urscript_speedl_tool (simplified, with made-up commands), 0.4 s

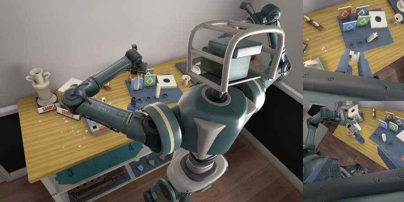R 361 412 844, -79 61 -5, 21 33 92, 110. L -19 650 865, 8 81 58, 99 1 -15, 20. Base. Camera 968, 6 70 71, 100 -9 0

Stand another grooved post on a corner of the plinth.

right: speedl(in_tool([0.000, 0.000, 0.000, 0.00, 0.00, 0.00]), a=5)
right: rq_move(0)
left: speedl(in_tool([-0.161, -0.160, -0.066, 0.39, -0.01, -0.55]), a=5)
left: rq_move(231)
set_base([0.000, 0.000, 0.000])
